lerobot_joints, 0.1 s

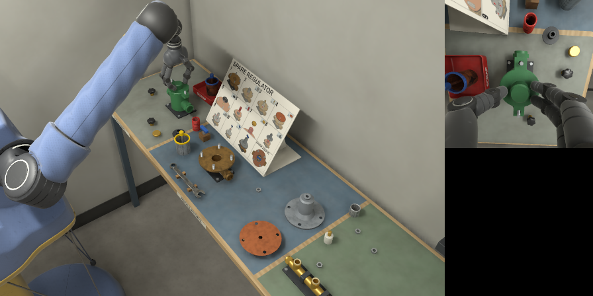R joints 124 4 -129 83 -57 38 0, 852 66 146, 0 0 -100, -98 20 0, 44, tips 0 -34 176, 15 32 178, -15 34 178. Torso joints 565. Base. Camera -140 -1196 1233, 51 52 -68, 70 -72 -2
{"j1.pos": 123.8, "j2.pos": 3.5, "j3.pos": -129.0, "j4.pos": 82.7, "j5.pos": -57.5, "j6.pos": 37.6, "j7.pos": 0.3, "grip.pos": 29, "thumb_x.pos": 0.0, "thumb_y.pos": -33.6, "thumb_z.pos": 176.0, "index_x.pos": 15.2, "index_y.pos": 31.6, "index_z.pos": 177.6, "middle_x.pos": -15.2, "middle_y.pos": 34.4, "middle_z.pos": 177.9, "t1.pos": 565.4, "forward.pos": 0.0, "left.pos": 0.0, "turn_left.pos": 0.0}

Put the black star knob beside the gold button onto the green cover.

{"j1.pos": 125.8, "j2.pos": 3.4, "j3.pos": -129.1, "j4.pos": 82.7, "j5.pos": -57.8, "j6.pos": 39.6, "j7.pos": 1.1, "grip.pos": 28, "thumb_x.pos": 0.0, "thumb_y.pos": -34.2, "thumb_z.pos": 176.0, "index_x.pos": 15.2, "index_y.pos": 31.8, "index_z.pos": 177.6, "middle_x.pos": -15.2, "middle_y.pos": 33.1, "middle_z.pos": 177.9, "t1.pos": 566.1, "forward.pos": 0.0, "left.pos": -0.1, "turn_left.pos": 0.0}
